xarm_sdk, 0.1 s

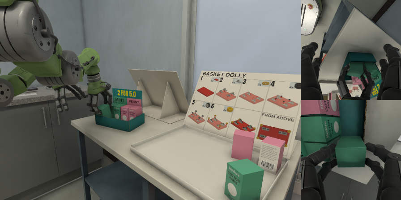R 440 194 85, 22 6 -97, -93 -30 -23, 56, tips 18 -36 147, 18 36 147, -18 36 147, -18 -36 146. L 337 301 115, 33 -17 -93, 82 55 19, 126, tips 19 74 147, 18 -74 146, -18 -74 146, -18 74 147. Base. Camera 51 -587 320, 66 72 -23, 73 -68 -1
right.set_servo_cartesian([440.0, 194.0, 84.8, -167.0, -0.4, -72.2])
right.set_gripper_position(377)
right.move_thumb(18.4, -35.8, 146.5)
right.move_index(18.4, 36.1, 146.5)
right.move_middle(-18.4, 36.0, 146.7)
right.move_ring(-18.4, -36.0, 146.4)
left.set_servo_cartesian([337.1, 301.0, 114.7, 168.5, 18.8, 120.0])
left.set_gripper_position(850)
left.move_thumb(18.6, 74.2, 146.7)
left.move_index(18.4, -74.3, 146.1)
left.move_middle(-18.4, -74.3, 146.4)
left.move_ring(-18.4, 74.4, 146.9)
base.move(0.0, 0.0, 0.0)

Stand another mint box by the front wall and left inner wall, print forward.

right.set_servo_cartesian([439.3, 193.6, 84.6, -167.0, -0.4, -72.2])
right.set_gripper_position(420)
right.move_thumb(18.4, -40.4, 146.5)
right.move_index(18.4, 40.1, 146.5)
right.move_middle(-18.4, 39.9, 146.7)
right.move_ring(-18.4, -40.0, 146.4)
left.set_servo_cartesian([337.3, 301.1, 114.6, 168.4, 18.7, 120.0])
left.set_gripper_position(848)
left.move_thumb(17.9, 74.6, 146.0)
left.move_index(18.4, -74.8, 146.8)
left.move_middle(-18.4, -74.4, 146.4)
left.move_ring(-18.4, 74.5, 146.8)
